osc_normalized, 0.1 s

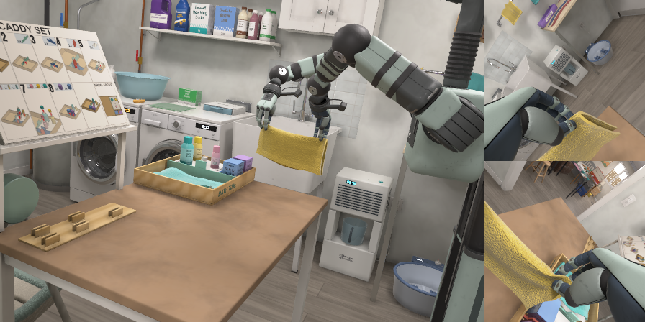R 584 -193 236, 0 -1 -100, 17 99 -1, 0, tips 15 38 102, 19 50 105, 1 45 103, -8 36 47. L 385 -163 234, 0 1 -100, 17 99 1, 0, tips 13 -37 102, 18 -50 105, 3 -50 105, -10 -44 102. Base. Camera 295 1237 480, 23 -94 -25, -95 -27 12

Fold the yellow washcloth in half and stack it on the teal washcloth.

[0.000, 0.000, 0.000, 0.000, 0.000, 0.000, 1.00, 0.000, 0.000, 0.000, 0.000, 0.000, 0.000, 0.000, 0.000, 0.000, 0.000, 0.000, 0.000, 0.000, 0.000, 0.000, 0.000, 0.000, 0.000, 1.00, 0.000, 0.000, 0.000, 0.000, 0.000, 0.000, 0.000, 0.000, 0.000, 0.000, 0.000, 0.000, 0.000, 0.000, 0.000]
